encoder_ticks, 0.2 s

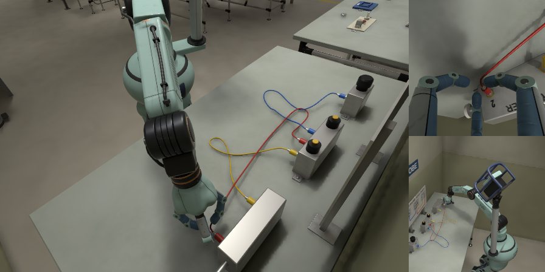R joints 13 55 53 13 47 -68, 716 -130 898, 32 7 -94, 62 73 27, 29, tips 0 -22 132, 19 11 132, -20 11 132. Torso joints 269. Camera 941 -205 1430, -66 26 -71, 42 90 -6
2193,2672,2648,2201,2587,1275,29,0,-22,132,19,11,132,-20,11,132,269

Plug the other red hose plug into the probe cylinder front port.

2201,2627,2699,2206,2584,1263,29,0,-22,133,19,11,132,-20,11,132,269
